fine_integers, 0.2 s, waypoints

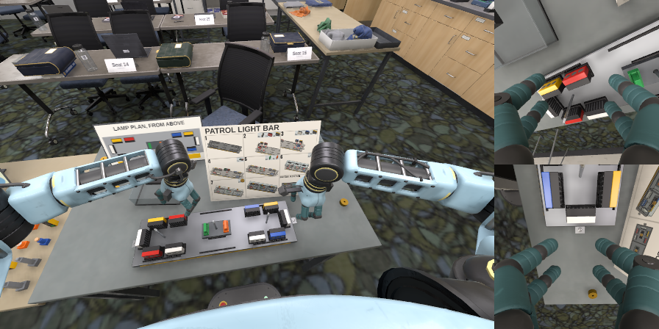R 342 -216 1001, 0 0 -100, 100 -1 0, 41, tips 19 -28 131, 19 29 131, -19 28 131, -19 -28 131. L 419 167 988, 0 23 -97, -51 -84 -19, 70, tips 19 43 131, 19 -43 131, -19 -43 131, -19 43 131. Base. Camera 127 -11 1531, 60 -9 -79, -15 -99 0
34152,-21601,100097,-22304,-22083,-43,4070,1854,-2830,13128,1857,2860,13086,-1857,2781,13110,-1857,-2784,13098,41891,16730,98775,-28192,7677,915,7017,1860,4342,13084,1857,-4295,13114,-1857,-4338,13090,-1857,4291,13096,0,0,0

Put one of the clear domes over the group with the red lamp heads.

34154,-21608,100093,-22302,-22081,-45,4070,1854,-2830,13132,1857,2837,13085,-1857,2755,13120,-1857,-2720,13099,46611,20542,99587,-29769,-627,-93,7087,1860,4363,13084,1857,-4331,13113,-1857,-4310,13116,-1857,4350,13094,2,3,1
